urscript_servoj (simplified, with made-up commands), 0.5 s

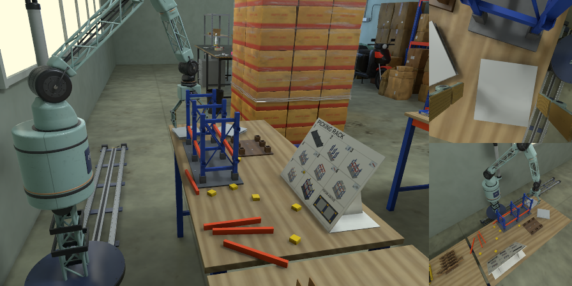R joints -24 45 112 -1 22 110, 690 286 61, 1 0 -100, -100 -8 -1, 168. Torso joints 221. Base. Camera 294 -1469 658, 28 89 -37, 96 -29 1
servoj([-0.4134, 0.7895, 1.9547, -0.0257, 0.3875, 1.9278])
rq_move(11)
set_torso([0.221])
set_base([0.000, 0.000, 0.0000])

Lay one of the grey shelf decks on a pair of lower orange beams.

servoj([-0.4227, 0.7921, 1.9696, -0.0042, 0.3791, 1.9168])
set_base([0.000, 0.000, -0.0001])
